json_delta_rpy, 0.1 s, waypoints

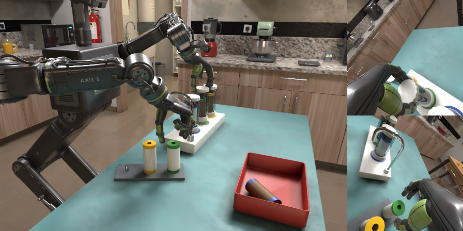R 490 -299 123, -1 0 -100, 67 74 -1, 53, tips 15 13 124, 24 81 125, 6 81 125, -10 40 66, -22 39 59. L 502 26 183, -1 0 -100, -58 -81 1, 50, tips 16 -14 125, 24 -80 125, 7 -79 125, -10 -43 56, -22 -42 51. Base. Camera 684 -932 432, -27 90 -35, 96 29 1

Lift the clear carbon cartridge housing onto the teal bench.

{"right": {"position": {"x": 0.0, "y": -0.8, "z": -0.3}, "rotation": {"roll": 0.0, "pitch": -0.1, "yaw": -0.2}, "thumb": {"thumb_x": 0.1, "thumb_y": -0.3, "thumb_z": 0.0}, "index": {"index_x": 0.0, "index_y": 0.2, "index_z": 0.0}, "middle": {"middle_x": 0.0, "middle_y": 0.1, "middle_z": 0.0}, "ring": {"ring_x": 0.0, "ring_y": 0.0, "ring_z": -0.3}, "little": {"little_x": 0.6, "little_y": -0.2, "little_z": -0.7}}, "left": {"position": {"x": 0.0, "y": -0.2, "z": 3.9}, "rotation": {"roll": 0.0, "pitch": 0.0, "yaw": 0.1}, "grip": 0.38, "thumb": {"thumb_x": 1.4, "thumb_y": -21.5, "thumb_z": -3.4}, "index": {"index_x": -1.5, "index_y": 11.8, "index_z": -1.6}, "middle": {"middle_x": -0.2, "middle_y": 11.8, "middle_z": -3.1}, "ring": {"ring_x": -0.4, "ring_y": 0.6, "ring_z": -0.2}, "little": {"little_x": 0.7, "little_y": 0.8, "little_z": 0.5}}, "base": {"forward": 0.0, "left": -0.2, "turn_left": 0.0}}
